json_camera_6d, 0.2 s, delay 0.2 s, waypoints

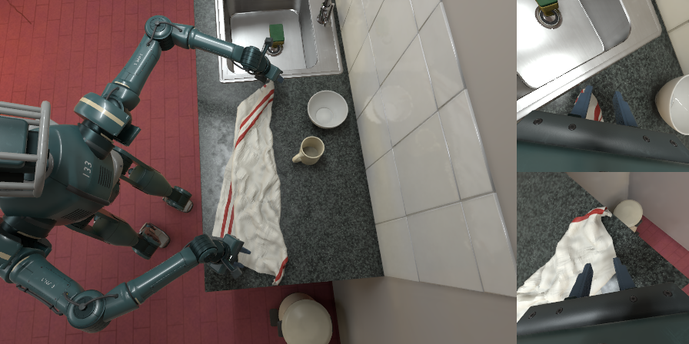R -49 280 1033, 48 34 81, -47 88 -10, 38. L 67 -362 1212, 43 2 90, 75 54 -37, 38. Camera 1153, -1 -26 -97
{"right": {"position": [-0.049, 0.280, 1.033], "rotation": [0.744, 0.329, -0.582, -0.465, 0.880, -0.097], "gripper": 0.038}, "left": {"position": [0.067, -0.362, 1.212], "rotation": [0.498, -0.839, -0.221, 0.753, 0.544, -0.370], "gripper": 0.038}}

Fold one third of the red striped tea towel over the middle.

{"right": {"position": [-0.062, 0.264, 1.038], "rotation": [0.752, 0.410, -0.517, -0.529, 0.843, -0.101], "gripper": 0.038}, "left": {"position": [0.067, -0.361, 1.211], "rotation": [0.288, -0.952, -0.108, 0.897, 0.307, -0.319], "gripper": 0.038}}
